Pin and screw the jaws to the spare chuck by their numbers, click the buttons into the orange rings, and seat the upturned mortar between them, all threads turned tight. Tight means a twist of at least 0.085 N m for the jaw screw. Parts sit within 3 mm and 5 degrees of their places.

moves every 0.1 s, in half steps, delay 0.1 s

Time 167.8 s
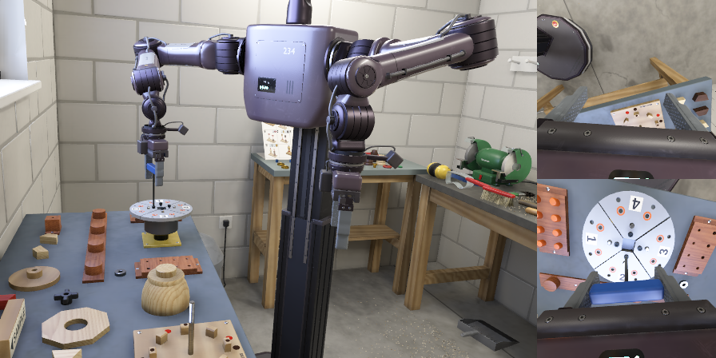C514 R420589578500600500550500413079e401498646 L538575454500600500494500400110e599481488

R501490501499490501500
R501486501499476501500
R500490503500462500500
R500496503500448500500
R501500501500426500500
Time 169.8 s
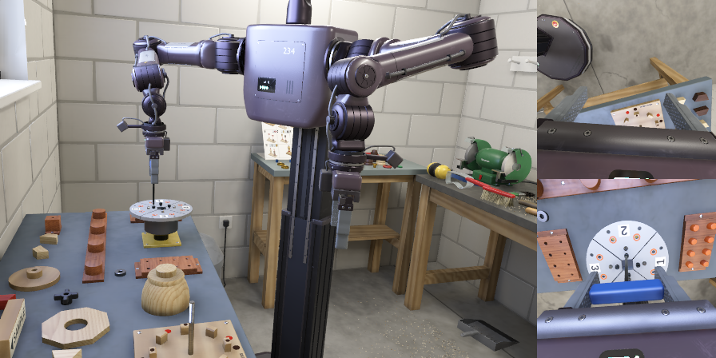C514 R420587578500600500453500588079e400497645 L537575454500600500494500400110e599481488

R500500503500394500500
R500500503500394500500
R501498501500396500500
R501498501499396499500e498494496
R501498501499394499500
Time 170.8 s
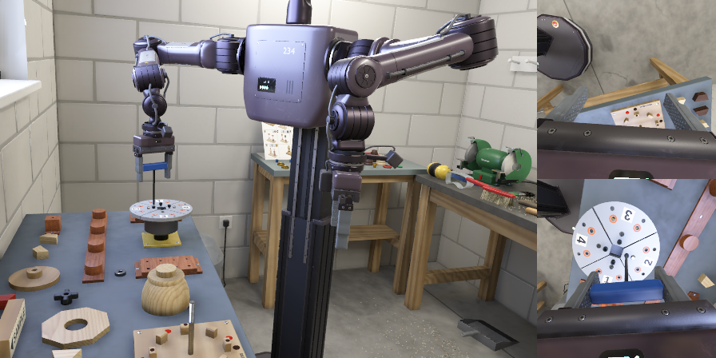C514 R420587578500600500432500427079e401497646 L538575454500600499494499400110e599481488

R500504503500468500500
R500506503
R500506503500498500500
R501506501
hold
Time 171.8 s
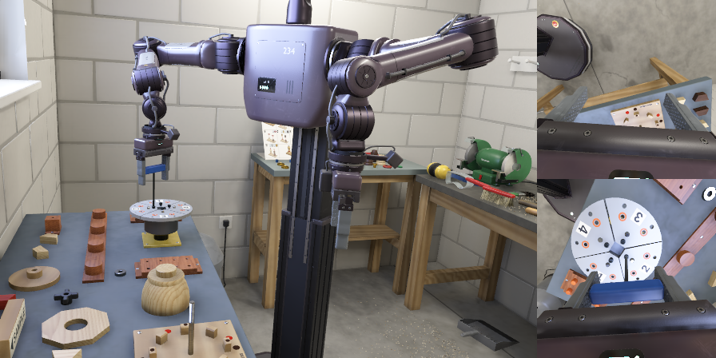C514 R420589578500600500440500420079e400497645 L538575454500600500494500400110e599481488

R500500503500606500500
R501500501500608500500
R501500501500608500500
R501500501500606500500e497496492
R503500503500608500500
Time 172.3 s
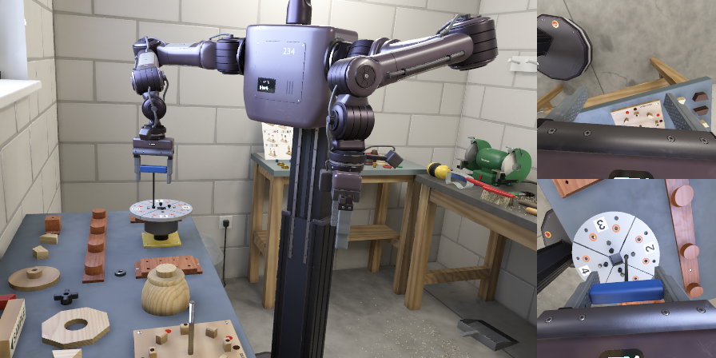C514 R420589578500600500400500506079e400498645 L537575454500600499494499400110e599482488

R501500501500608500500
R501500501500608500500
R500500503500608500500
R500500503500608500500
R501500501500608500500
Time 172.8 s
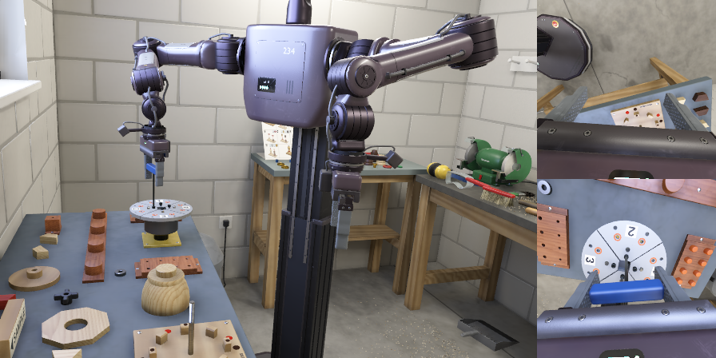C514 R420589578500600500453500588079e400498645 L537575454500600500494500400110e599481488

R501500501500608500500e497496495
R501500501500608500500
R501500501500608500500
R501500501500606500500
R501500501500606500500
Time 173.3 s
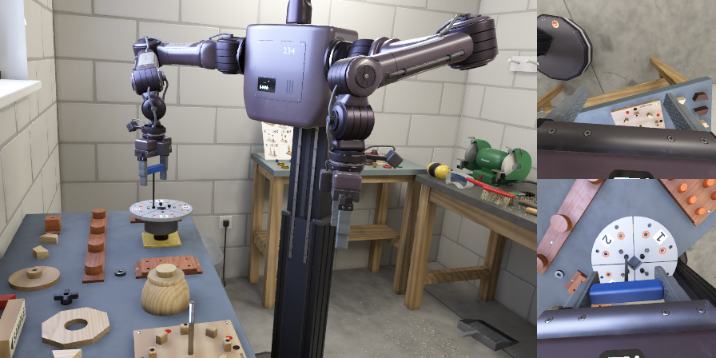C514 R420589578500600500552500585079e400498645 L537575454500600499494499400110e599481488

R500500503500608500500
R500500503500608500500
R500500503500608500500
R501500501500608500500e497498495
R501500501500608500500
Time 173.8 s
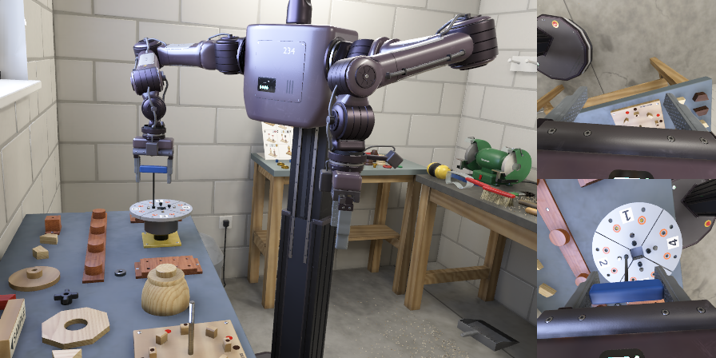C514 R420589578501600500600499500079e401498646 L538575454500600500494500400110e599481488

R501500501500608500500
R500500503500604500500
R500500503500586500500
R500500503500560500500
R500498503499532501500
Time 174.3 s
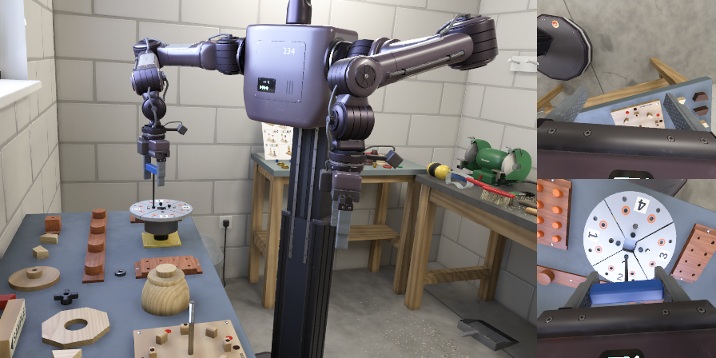C514 R420589578500600500553500415079e401499646 L537575454500600499494500400110e599481488

R500494503499508501500
R501490501500490500500
R501486501500476500500
R501490501500462500500
R501496501500448500500
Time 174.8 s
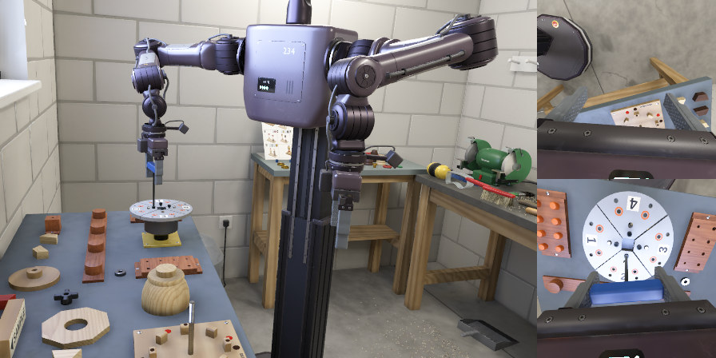C514 R420587578500600499556500417079e401498647 L537575454500600499494499400110e599482488

R501500501500426500500e497496492
R500500503500406500500
R500498503500398500500
R502500504500396500500
R501500501499394501500
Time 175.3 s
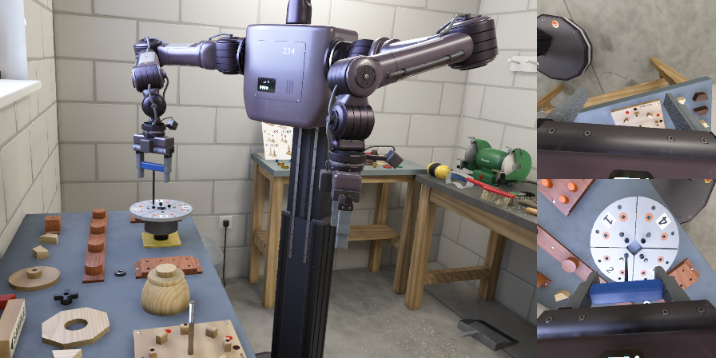C514 R420587578500600500597499474079e401498646 L537575454500600500494500400110e599481488

R501498501499394501500
R501498501500396500500e495494493
R501498501500394500500
R500498503500394500500
R502500504500394500500
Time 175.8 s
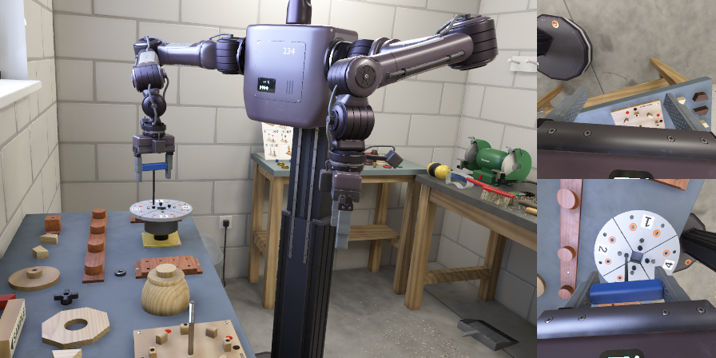C514 R420587578500600500574500568079e401497646 L537575454500600499494500400110e599482488

R500500503500396500500
R501498501499396501500
R501498501499394501500
R500500503500394500500e497494492
R500500503500394500500
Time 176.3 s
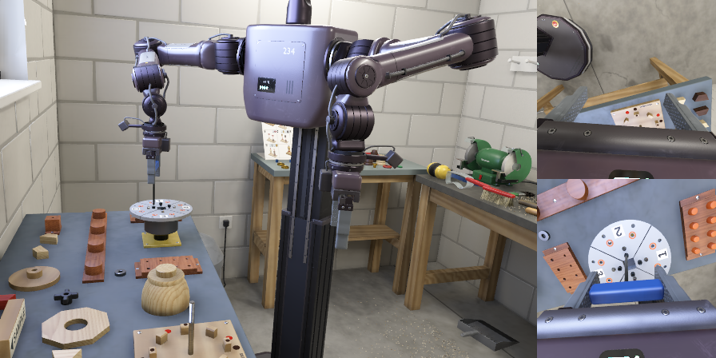C514 R420587578500600500482500598079e401498646 L537575454500600499494499400110e599482488

R500498500500394500500
R501498501500396500500
R501498501500396500500
R500498503500394500500
R500500503500394500500
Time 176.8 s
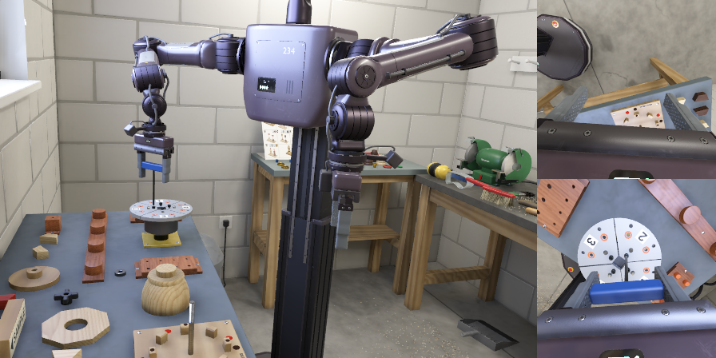C514 R420587578500600501407500538079e400497645 L537575454500600500494500400110e599481488

R502500504500396500500
R501498501499396499500e498494496
R501498501499394499500
R500498503500398500500
R502502504500416500500
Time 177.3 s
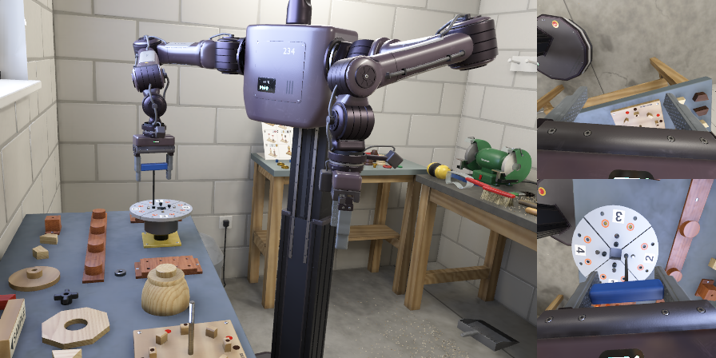C514 R420587578500600500425500434079e401497646 L537575454500600499494500400110e599482488

R501502501500440500500
R501504501500468500500
R500506503
R500506503
R501506501
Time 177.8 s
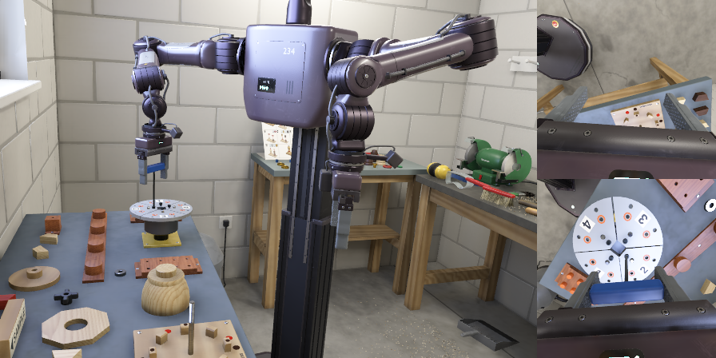C514 R420588578500600500454500411079e400497645 L537575454500600499494499400110e599482488

hold
hold
R500500503500522500500
R500500503500550500500
R500500503500578500500
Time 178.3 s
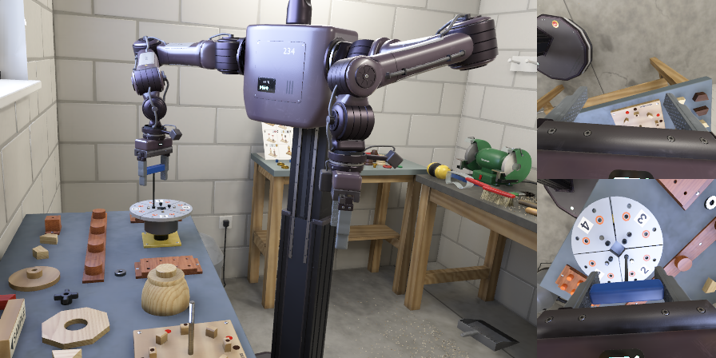C514 R420589578500600500448500414079e400497645 L537575454500600499494499400110e599482488

R500500503500600500500e498498490
R501500501500608500500
R501500501500610500500
R501500501500610500500
R500500503500610500500
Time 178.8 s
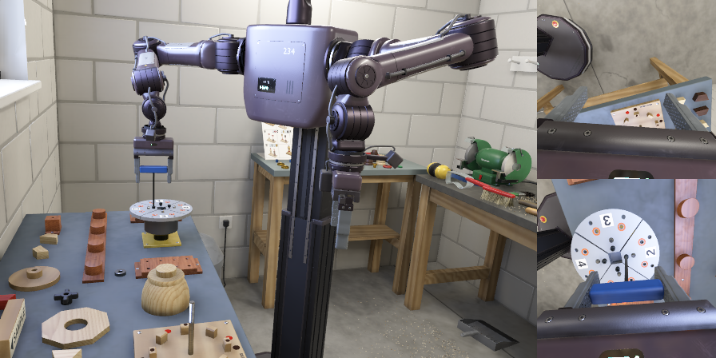C514 R420589578500600500401500488079e400497645 L538575454500600499494500400110e599482488

R500500503500610500500
R503500503500610500500e498498493
R503500503501610501500
R501500501500610500500
R500500503500610500500
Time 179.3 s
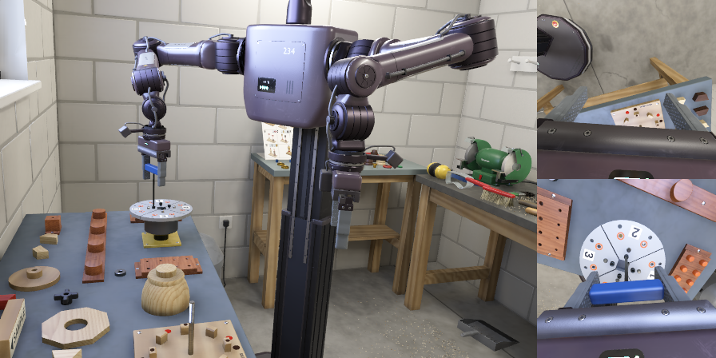C514 R420589578500600501449500586079e400498645 L537575454500600499494499400110e599481488

R500500503500610500500
R501500501500610500500
R501500501500610500500
R501500501500610500500e497498497
R500500503500610500500
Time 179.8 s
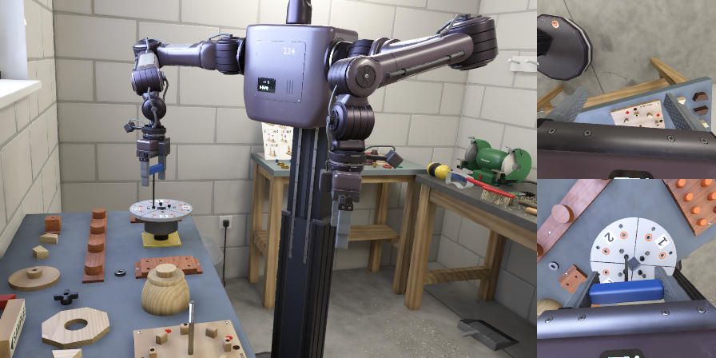C514 R420589578500600500550500587079e401498645 L537575454500600499494499400110e599481488

R500500503500612500500
R501500501500610500500
R501500501500610500500
R501500501500610500500e496496496
R500500503500610500500
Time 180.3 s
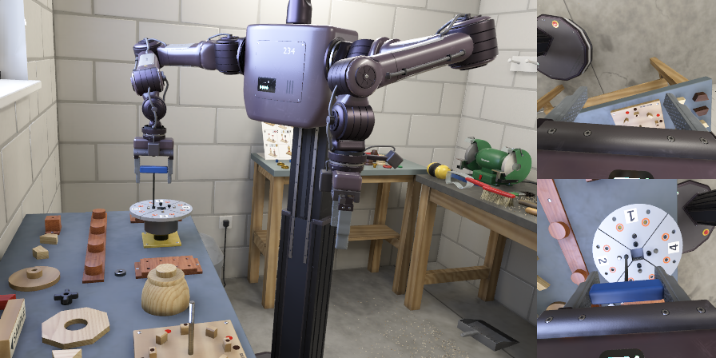C514 R420589578500600500600500510079e401499646 L538575454500600500494500400110e599481488

R500500503500606500500
R500500503500588500500
R500500503500564500500
R500500503500536500500
R500500503500514500500
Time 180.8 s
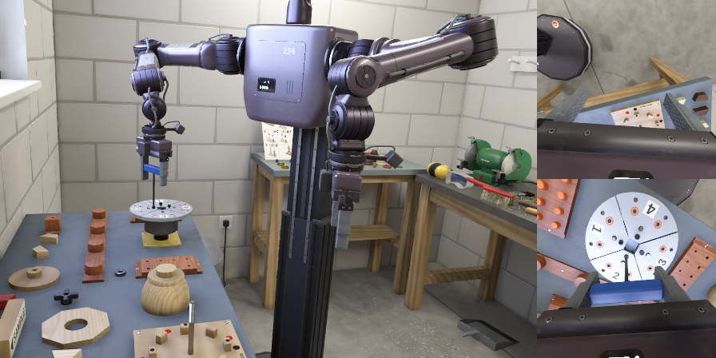C514 R420589578500600500573500432079e401498646 L538575454500600500494500400110e599481488

hold
hold
R500500503500488500500
R500498503500474500500
R501490501500478500500
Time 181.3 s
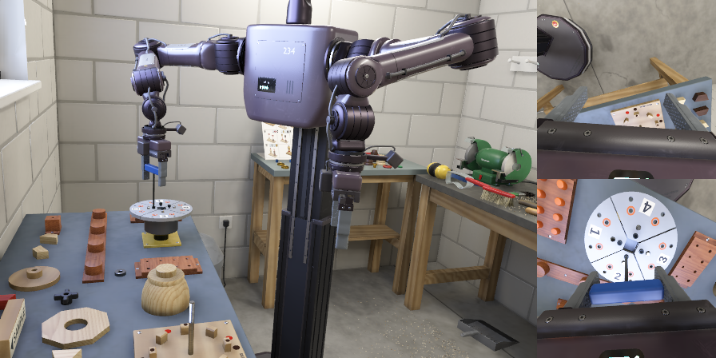C514 R420589578500600500572500431079e401499646 L538575454500600500494500400110e599481488

R501482501500484500500
R501482501500468500500
R503486503500446500500
R504490501500422500500
R503490500500404500500
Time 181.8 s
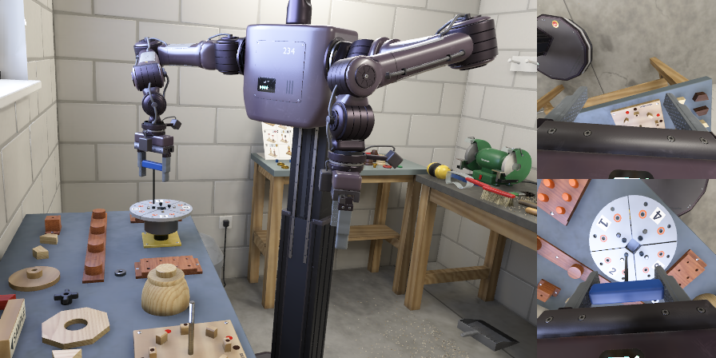C514 R420586578500600500593500464079e401498646 L537575454500600499494499400110e599481488

R504492501500398500500e496494496
R506494500500398500500e495492493
R506494500499396501500
R506494500500396500500
R506494500500396500500
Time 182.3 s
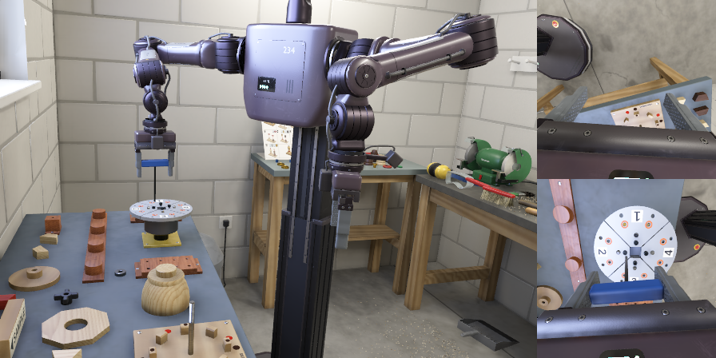C514 R421584578500600500587500549079e401497646 L537575454500600500494500400110e599481488

R507496498500396500500
R508498500500396500500
R508498500500396500500e494494489
R507498498500396500500
R508498497500396500500
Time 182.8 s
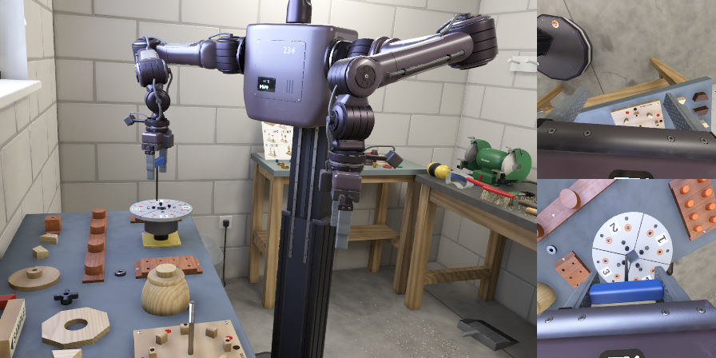C514 R423584577500600501497499600079e400497643 L537575454500600499494499400110e599481488

R510500498500396500500
R510502498499396499500
R510502498499396499500
R510504498499396501500e495496485
R508504500499396501500
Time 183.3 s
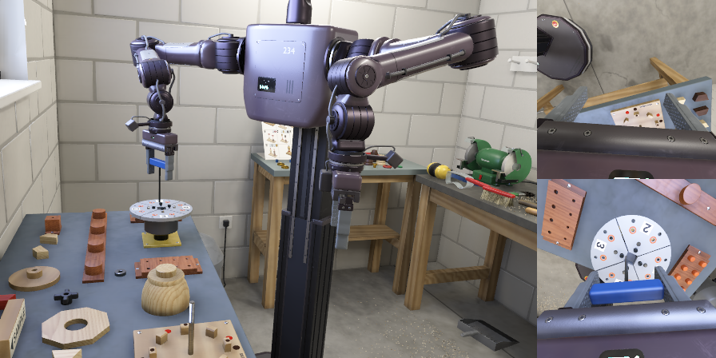C514 R425584576500600501420500560079e399497641 L537575454500600499494499400110e599481488

R507502498500396500500
R506504500500396500500
R503504500500396500500
R503504500500396500500
R504504501500396500500e497494492
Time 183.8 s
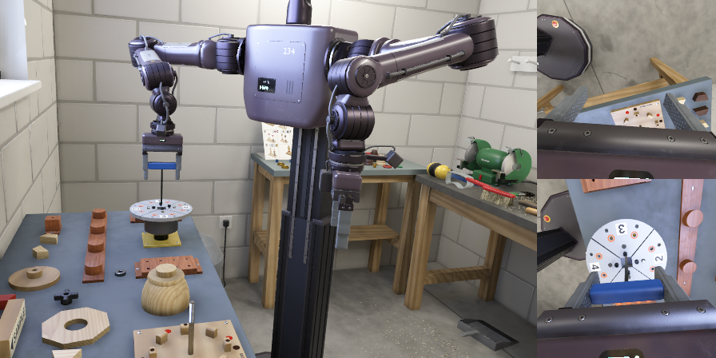C514 R427585575499600500410499456079e398497639 L538575454500600499494499400110e599482488

R504504501500400500500
R501502501500410500500
R501502501500432500500
R500502503500456500500
R500504503500480500500
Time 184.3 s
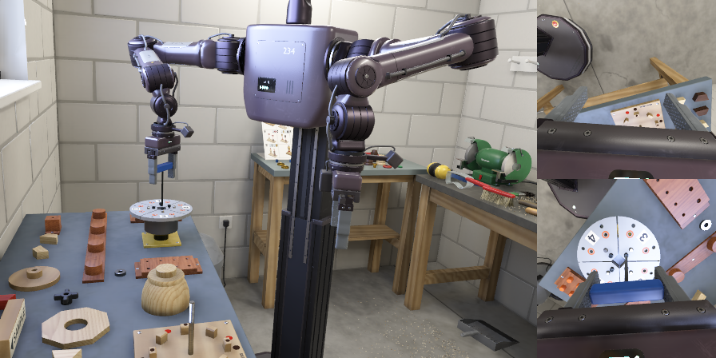C514 R427587575499600500465500406079e398497638 L538575454500600500494500400110e599481488

R500506503500494500500
R501508501
R501506501
hold
R500500503
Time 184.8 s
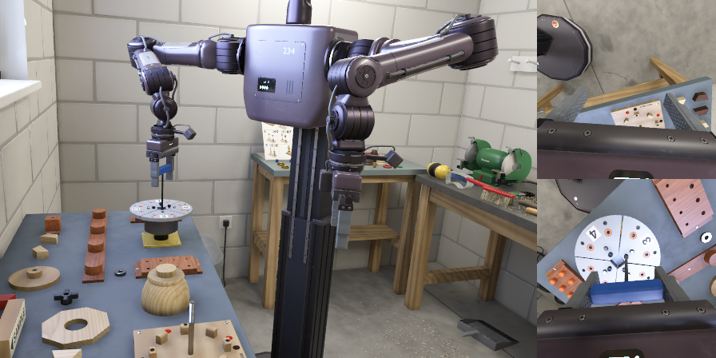C514 R427588575500600500474500403079e398497638 L538575454500600500494500400110e599481488

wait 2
R500500503500524500500
R500500503500550500500
R500500503500576500500
R500500503500598500500
R500500503500606500500e498496493
